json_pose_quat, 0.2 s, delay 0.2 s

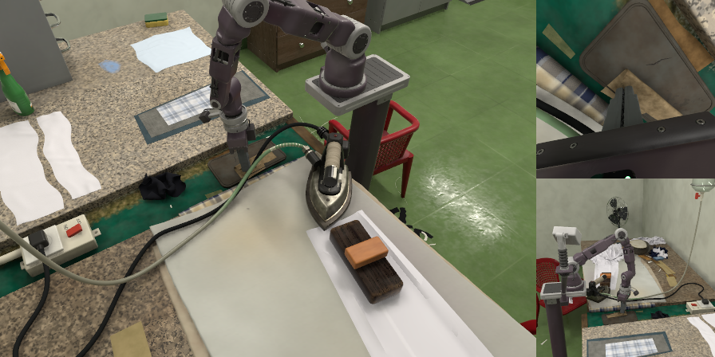R 404 -36 1, -8 8 -99, -51 -86 -3, 1. Camera 770 707 819, -35 -59 -73, -85 53 -2
{"arm": {"position": [0.404, -0.036, 0.001], "rotation": [0.030, -0.964, 0.261, 0.049], "gripper": 0.001}}

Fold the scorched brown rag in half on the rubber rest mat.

{"arm": {"position": [0.404, -0.033, 0.000], "rotation": [0.036, -0.960, 0.272, 0.047], "gripper": 0.000}}
